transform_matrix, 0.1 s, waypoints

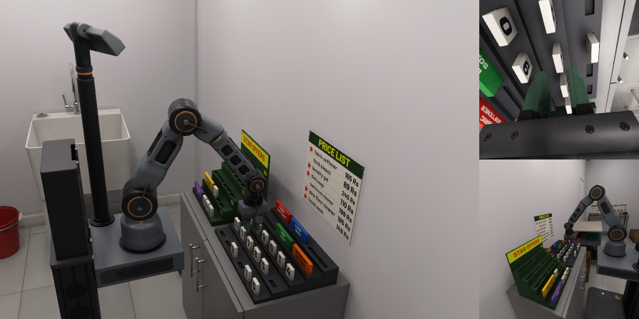R 442 -59 135, 0 1 -100, -100 1 0, 25. Base. Camera -90 -1188 978, 35 84 -42, 93 -37 4
matrix: -0.014 -1.000 0.000 0.442 -1.000 0.014 0.013 -0.059 -0.013 0.000 -1.000 0.135; gripper: 0.025
base: 0.000 0.000 0.000

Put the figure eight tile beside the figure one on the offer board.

matrix: -0.015 -1.000 -0.005 0.444 -1.000 0.015 0.003 -0.113 -0.003 0.005 -1.000 0.108
